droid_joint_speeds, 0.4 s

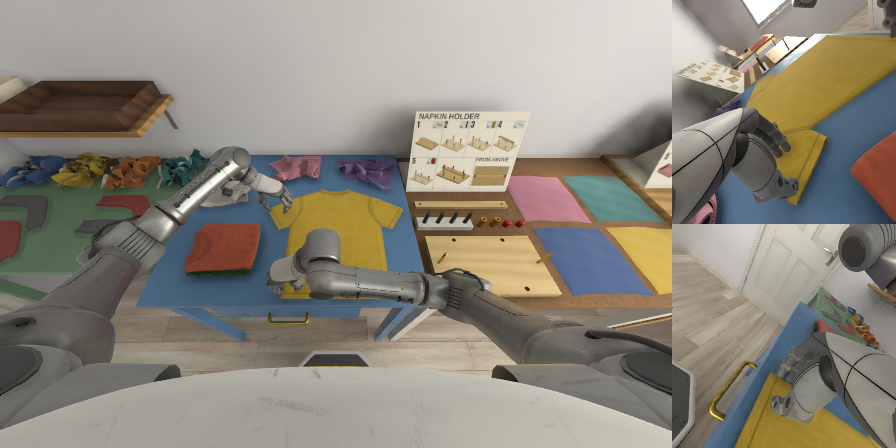R joints 32 15 -71 119 36 -72 1, 356 138 812, 0 0 -100, -1 100 0, 29, tips 15 29 133, 25 73 135, 7 75 135, -11 74 131. L joints 41 39 -36 79 86 -75 -61, 657 218 810, 0 0 -100, -1 100 0, 39, tips 14 -22 134, 25 -77 136, 6 -77 135, -11 -77 131. Torso joints 761. Base. Head 0 54. Camera 129 2 1450, 58 0 -81, 0 -100 0

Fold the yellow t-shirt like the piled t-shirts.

[-0.03, -0.01, 0.00, -0.04, 0.00, 0.02, -0.04, 0.86, 0.001, 0.000, 0.002, 0.000, 0.000, 0.000, 0.000, -0.008, -0.002, 0.000, 0.000, 0.000, 0.00, -0.01, 0.00, -0.02, 0.00, 0.01, -0.01, 0.71, 0.000, -0.009, -0.001, 0.000, 0.007, -0.001, 0.000, 0.004, -0.001, 0.000, 0.000, 0.000, 0.001, 0.000, 0.000, 0.000, 0.00, 0.00]
